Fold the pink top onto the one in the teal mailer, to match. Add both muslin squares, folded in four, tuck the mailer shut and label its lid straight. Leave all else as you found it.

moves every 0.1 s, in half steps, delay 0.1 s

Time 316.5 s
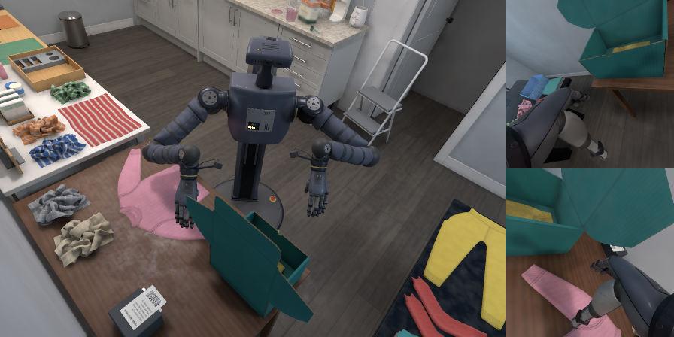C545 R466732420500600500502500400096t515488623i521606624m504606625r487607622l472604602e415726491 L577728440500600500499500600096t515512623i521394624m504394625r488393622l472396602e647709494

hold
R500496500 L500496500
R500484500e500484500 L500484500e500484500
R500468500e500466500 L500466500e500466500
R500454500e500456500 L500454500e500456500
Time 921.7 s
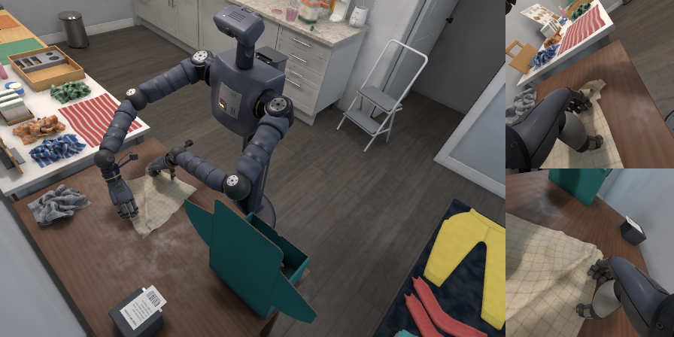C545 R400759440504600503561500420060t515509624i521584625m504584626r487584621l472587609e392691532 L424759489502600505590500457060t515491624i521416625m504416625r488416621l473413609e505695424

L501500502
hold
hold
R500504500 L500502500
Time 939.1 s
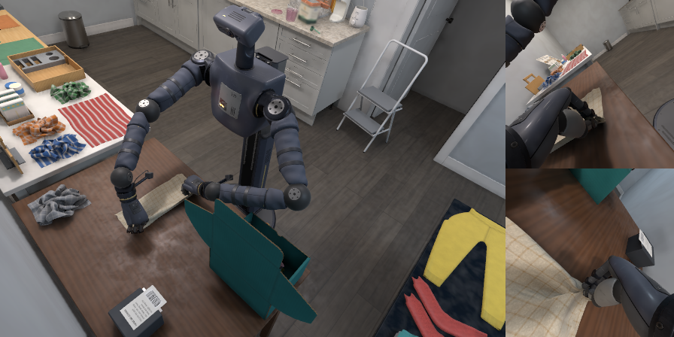C545 R414757416477597499571516431000t514540624i522551626m505552625r487550622l472551610e410686507 L460757467481595525571531436000t514460624i522449626m505449624r487450622l471448610e556694416

R504498496t501470501i500532500m499531501r498536501l500533500 L504498496t500531501i500471501m499469502r500468501l500469501
R505498497497502499500t502463502i499531499m500527500r501525499 L504498496t502537501i499468499m500473501r501480499
R507500496497502499500t500476500i499519498r502511498l502512498 L504498496497500499500t501524500i499480499m500484500r502491498l502488498
R504500496497502499500t500492499i499506499r502503498l502506499 L504500496t500508499r501494498l502493498
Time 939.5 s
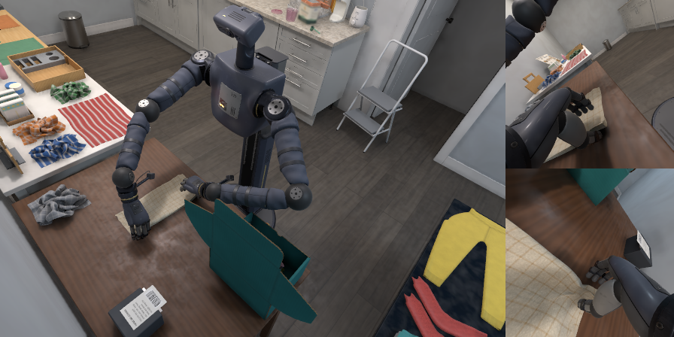C545 R415756415477597497570514430058t515510625i521583625m504583625r487583622l471583610e410686508 L461756466482595524571530436058t516490625i521417626m504418626r488420623l471418611e557693416

R504498496496500497500l501503499 L504500496t499500500i500499500
R504498496496500497500 L504498496499500498500
R505498497497502499500 L505498497t500499500
R507498496497502499500 L505498497
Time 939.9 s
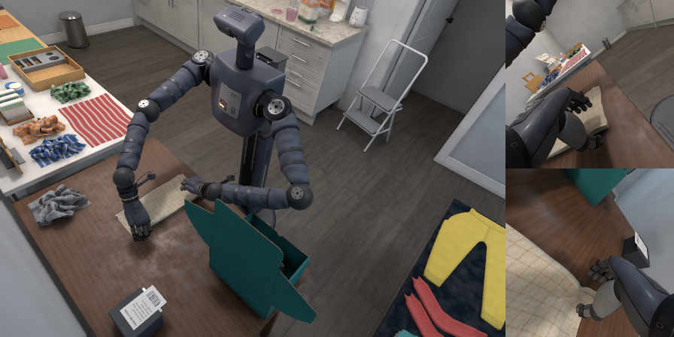C545 R416756414479598495570512430060t515509624i521584625m504584625r488584621l472586609e410687508 L462756465482596523571529436060t515491624i521416626m504416625r488415622l472414609e558693416

R504498496497500499500 L507500496
R504498496497500499500 L504500496499500498500
R505496497496502497500 L504496496
R504484500496506496500 L503484496496496496500
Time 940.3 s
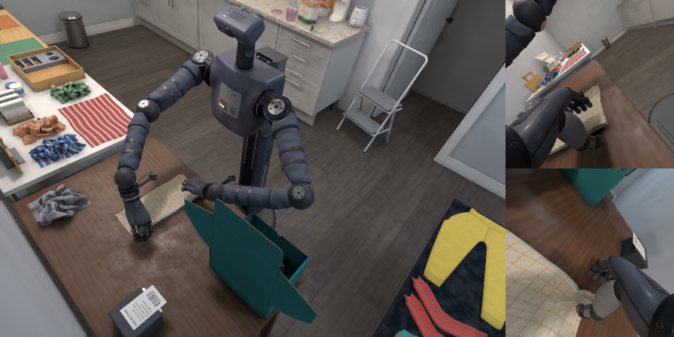C545 R417756413480598493570509429060t515509624i521584625m504584625r488584621l472586609e409687508 L463756464483596523571528436059t515490624i521416626m504416625r488415622l472414609e559692416

R503472501494508492500 L498472496494492492500
R501466502493508490500 L496464497493492490500e491466487
R503466501495508489500 L499464498492492488500
R503464501495510489500e477482512 L499464498492492488500
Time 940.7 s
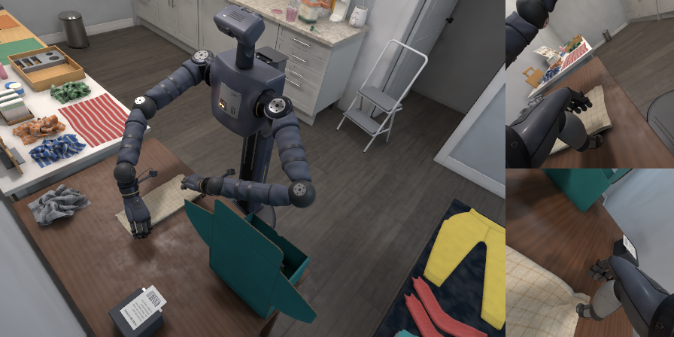C545 R418749413486598490565502424060t515509624i521584625m504584625r488584621l472586609e405685512 L463749463489598517577519439059t515490624i521416626m504416625r488415622l472414609e557685414

R503468501495510491500 L501468497493494490500
R501480502497506495500 L499480498
L499494498499498498500
L500500500
